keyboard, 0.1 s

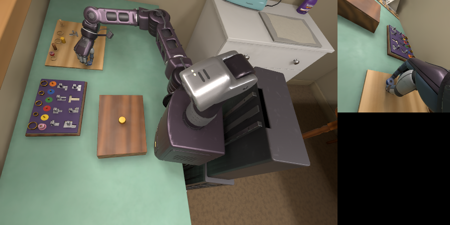R -224 669 562, 0 100 0, -42 0 -91, 7, tips 13 24 105, 13 51 106, 6 37 62, -8 34 56, -18 33 50. Base. Camera 1490, 20 87 45, 97 -23 0

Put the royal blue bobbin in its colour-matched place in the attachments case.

> r1 x7 ring 0 0 -1
